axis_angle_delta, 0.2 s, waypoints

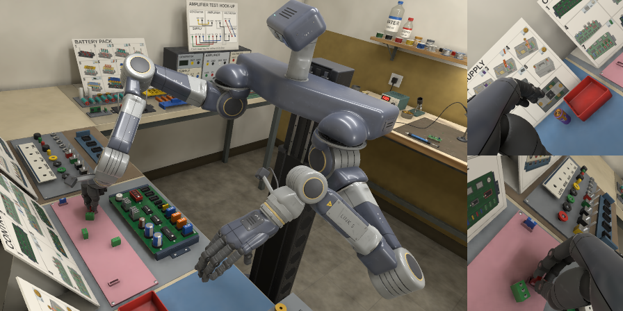R 524 -270 34, -1 2 -100, 5 -100 -2, 0, tips 15 42 123, 24 55 125, 6 55 125, -10 41 59, -21 40 53. L 440 235 191, 19 -4 -98, -96 20 -20, 96, tips 15 12 123, 21 -106 124, 4 -106 125, -13 -107 122, -28 -104 102. Base. Camera 832 599 741, -62 -62 -48, -75 64 14

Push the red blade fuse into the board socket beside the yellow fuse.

right position: -1.2 0.7 2.5; rotation: -0.96 -0.27 0.09 0.6; thumb: 0.8 4.5 -3.3; index: -0.6 -2.6 -1.4; middle: -0.1 -2.4 -1.5; ring: 0.0 0.1 -0.2; little: 0.0 0.1 -0.1
left position: 0.0 0.0 0.0; rotation: 0.55 -0.84 -0.01 1.0
base: 0.0 0.0 0.0
